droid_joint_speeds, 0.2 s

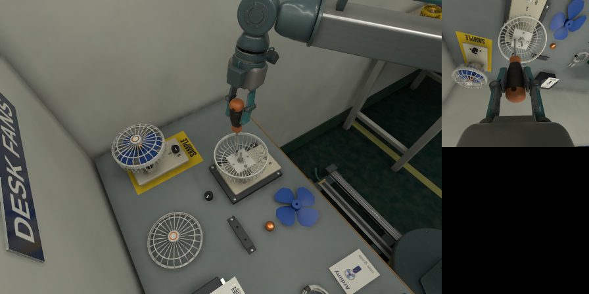R joints -42 95 216 216 14 -89 -65, 687 653 1057, -9 25 -96, -95 -30 2, 32. Torso joints 708. Base. Camera 340 892 1518, 51 -27 -82, -52 -85 -4

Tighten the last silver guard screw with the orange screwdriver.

[-0.01, -0.01, 0.066, 0.066, 0.00, -0.52, -1.98, 1.00, 0.000, 0.000, 0.000, 0.00]
